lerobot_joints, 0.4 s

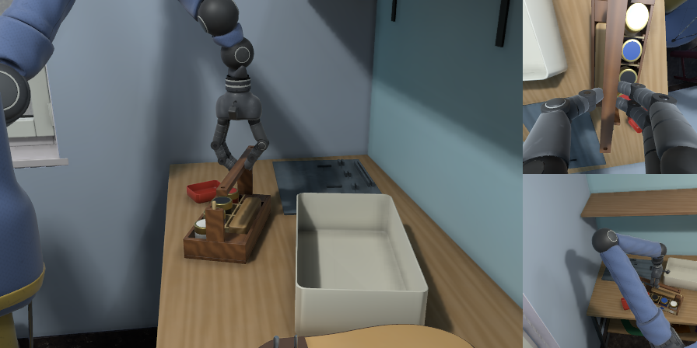R joints -20 143 -128 128 44 26 33, -142 -728 176, 0 0 -100, 74 67 0, 18, tips 0 -21 176, 15 20 177, -15 19 178. Torso joints 546. Base. Camera -1210 -4 616, 76 -56 -34, -60 -80 -1
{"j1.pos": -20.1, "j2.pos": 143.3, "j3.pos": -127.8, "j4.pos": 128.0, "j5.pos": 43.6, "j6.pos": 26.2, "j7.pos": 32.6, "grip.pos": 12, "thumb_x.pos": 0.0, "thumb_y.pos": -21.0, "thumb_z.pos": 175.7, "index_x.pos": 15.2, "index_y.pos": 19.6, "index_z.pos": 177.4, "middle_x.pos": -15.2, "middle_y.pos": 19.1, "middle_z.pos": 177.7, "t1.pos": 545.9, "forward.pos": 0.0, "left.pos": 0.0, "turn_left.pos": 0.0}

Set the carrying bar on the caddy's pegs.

{"j1.pos": -24.4, "j2.pos": 139.8, "j3.pos": -130.6, "j4.pos": 130.8, "j5.pos": 49.9, "j6.pos": 24.4, "j7.pos": 30.6, "grip.pos": 2, "thumb_x.pos": 0.0, "thumb_y.pos": 8.3, "thumb_z.pos": 161.2, "index_x.pos": 15.2, "index_y.pos": -3.2, "index_z.pos": 167.6, "middle_x.pos": -15.2, "middle_y.pos": -5.8, "middle_z.pos": 166.9, "t1.pos": 547.1, "forward.pos": 0.0, "left.pos": 0.1, "turn_left.pos": 0.0}
